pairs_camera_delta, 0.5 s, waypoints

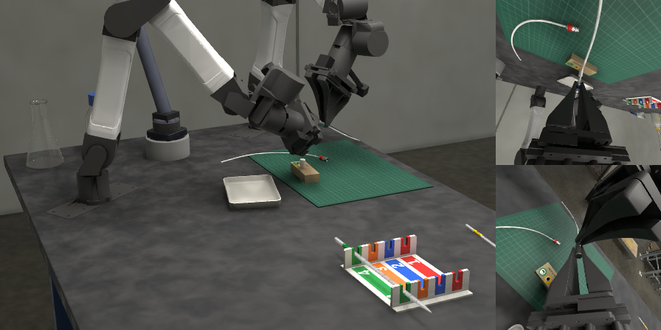R 136 -95 1735, 67 20 71, 66 -59 -46, 11. L 167 -94 1763, -43 90 -10, 67 24 -70, 8. Camera 581, -2 -95 -32

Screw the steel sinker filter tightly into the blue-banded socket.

R: position x=-1 y=-1 z=+1 rotation rx=-9.1 ry=-2.9 rz=-10.3 grip=+12 | L: position x=+0 y=+0 z=+0 grip=-8
